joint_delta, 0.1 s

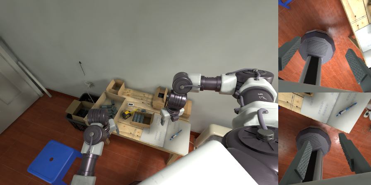R joints 52 63 -77 114 -76 -25 144, 365 -341 930, 2 -1 -100, -14 -99 1, 60. L joints 16 -8 -31 89 5 -106 27, 446 -5 896, 0 0 -100, 0 -100 0, 104. Torso joints 898. Camera 124 -38 1606, 58 -29 -76, -45 -90 0

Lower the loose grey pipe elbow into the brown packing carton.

R624466420443495547550500 L499500500502500499500500
